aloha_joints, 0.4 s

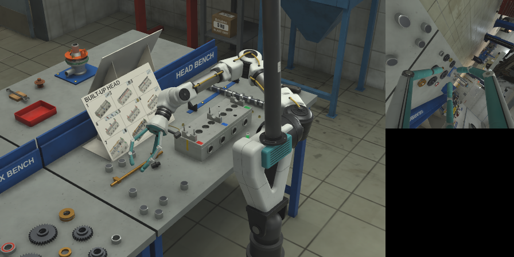R joints 105 30 -94 118 130 -34 -39, 423 216 200, -27 81 -52, -18 49 86, 43, tips 0 -28 200, 24 14 199, -24 14 199. Torso joints 279. Base. Camera -820 1219 1388, 58 -60 -54, -72 -69 -2
[1.840, 0.519, -1.644, 2.061, 2.265, -0.593, -0.685, 0.24, 0.000, -0.028, 0.200, 0.024, 0.014, 0.199, -0.024, 0.014, 0.199, 0.279, 0.000, 0.000, 0.000]

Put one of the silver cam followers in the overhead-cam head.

[1.995, 0.182, -1.608, 1.886, 2.132, -1.060, -0.601, 0.25, 0.000, -0.028, 0.199, 0.024, 0.014, 0.200, -0.024, 0.014, 0.200, 0.280, 0.000, 0.000, 0.000]
